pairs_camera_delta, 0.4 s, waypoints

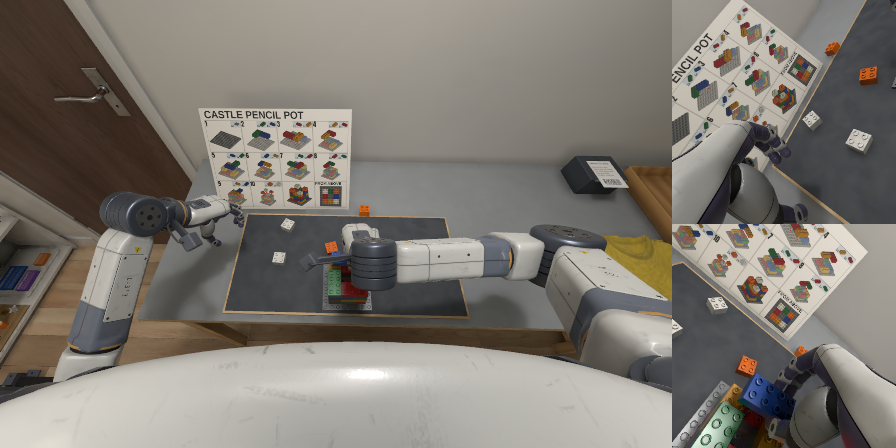R 35 76 619, -1 53 85, -6 -85 53, 26, tips 15 25 124, 24 66 126, 6 66 125, -10 43 56, -22 42 51. L -269 19 644, 0 53 85, -55 71 -44, 54, tips 15 -12 125, 24 -81 125, 6 -81 125, -10 -40 66, -22 -39 60. Base. Head -1 58. Camera 696, 0 -53 -85

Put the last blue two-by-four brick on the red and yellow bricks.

R: position x=-13 y=+4 z=+8 rotation rx=-0.4 ry=+2.1 rz=+2.1 grip=-15 thumb thumb_x=+2 thumb_y=+23 thumb_z=-7 index index_x=-2 index_y=-13 index_z=-4 middle middle_x=+0 middle_y=-11 middle_z=-4 ring ring_x=+0 ring_y=+0 ring_z=+0 little little_x=+1 little_y=+0 little_z=+0 | L: position x=+0 y=+0 z=-1 rotation rx=+0.1 ry=+0.1 rz=+0.0 grip=-1 thumb thumb_x=+0 thumb_y=+0 thumb_z=+0 index index_x=+0 index_y=+0 index_z=+0 middle middle_x=+0 middle_y=+0 middle_z=+0 little little_x=+1 little_y=+0 little_z=+0 | base forward=+0 left=+0 turn_left=+0.0
